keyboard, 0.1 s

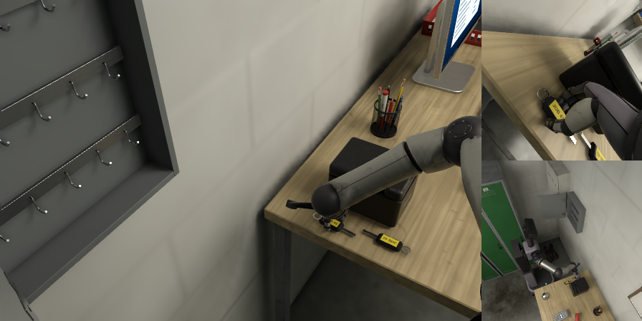R 175 856 717, 0 100 0, 47 0 88, 30, tips 13 16 104, 18 59 105, 3 57 105, -11 54 101. Camera 868, -4 66 75, 100 6 0

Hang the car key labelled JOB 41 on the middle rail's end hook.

> d1 r9 x15
